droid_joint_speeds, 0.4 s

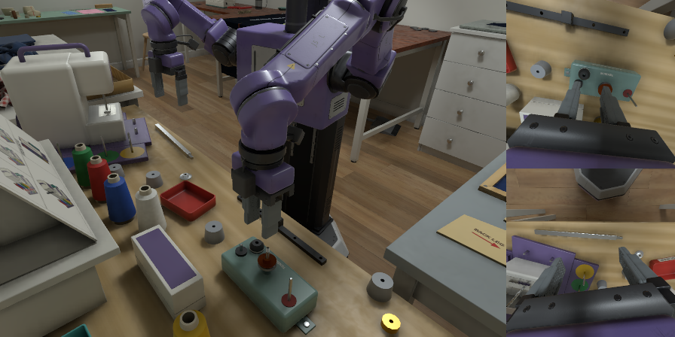R joints 152 51 49 126 -25 -98 87, 378 -191 163, 0 0 -100, 0 100 0, 94. L joints 140 14 6 74 6 -79 14, 592 310 120, 0 0 -100, 19 98 0, 36. Torso joints 563. Base. Camera 932 574 498, -65 -54 -53, -64 77 1

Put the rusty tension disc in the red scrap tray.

[0.01, 0.02, 0.00, 0.01, 0.00, 0.00, 0.00, 0.00, -0.25, 0.06, -0.02, -0.21, -0.04, 0.08, -0.14, 0.62, 0.000, 0.000, 0.000, 0.000]
